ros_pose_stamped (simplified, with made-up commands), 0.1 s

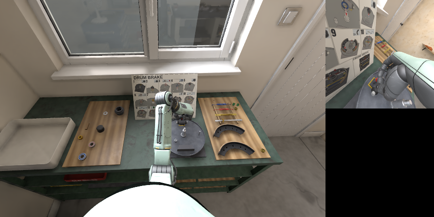R 605 -273 85, 2 -3 -100, 4 -100 3, 0, tips 22 48 127, 27 61 129, 8 52 86, -13 48 76. Base. Head -14 48. Camera 105 -19 778, 65 -17 -74, -25 -97 0
pose: {position: {x: 0.6046, y: -0.2733, z: 0.0851}, orientation: {x: 1.000, y: 0.022, z: 0.010, w: 0.015}}
gripper: {position: 0.0000}
thumb: {thumb_x: 0.0221, thumb_y: 0.0476, thumb_z: 0.1271}
index: {index_x: 0.0271, index_y: 0.0612, index_z: 0.1289}
middle: {middle_x: 0.0084, middle_y: 0.0518, middle_z: 0.0858}
ring: {ring_x: -0.0134, ring_y: 0.0482, ring_z: 0.0763}
base: {forward: 0.0000, left: 0.0000, turn_left: 0.000}
head: {pan: -0.248, tilt: 0.834}

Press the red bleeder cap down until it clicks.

pose: {position: {x: 0.6040, y: -0.2726, z: 0.0695}, orientation: {x: 1.000, y: 0.022, z: 0.005, w: 0.013}}
gripper: {position: 0.0003}
thumb: {thumb_x: 0.0250, thumb_y: 0.0676, thumb_z: 0.1162}
index: {index_x: 0.0292, index_y: 0.0436, index_z: 0.1171}
middle: {middle_x: 0.0084, middle_y: 0.0519, middle_z: 0.0817}
ring: {ring_x: -0.0134, ring_y: 0.0482, ring_z: 0.0741}
